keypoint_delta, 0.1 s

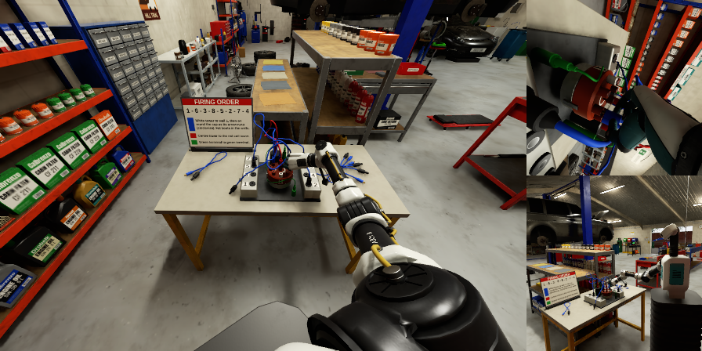R 131 565 719, -21 47 86, -95 10 -29, 3, tips 19 34 106, 18 60 108, 6 43 67, -10 40 59, -22 40 53. Base. Head -30 42. Camera 724, 0 67 74, 100 0 0

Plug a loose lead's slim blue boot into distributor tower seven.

R499498502511498503487500496t498491501i499509499m500501507r500500506l501499506 B500500500
